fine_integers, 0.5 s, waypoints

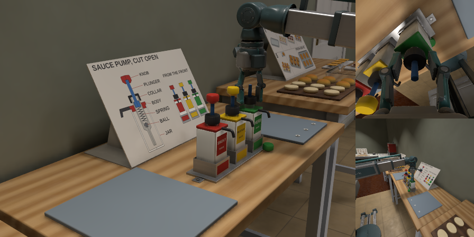R 696 13 158, -1 0 -100, -58 -81 0, 46. Base. Camera 225 993 425, 57 -77 -29, -80 -59 -1
69556,1333,15777,29916,-9568,-118,4588,0,0,0

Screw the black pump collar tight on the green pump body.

69550,1333,15780,29909,-9612,-112,2891,-1,-3,-1
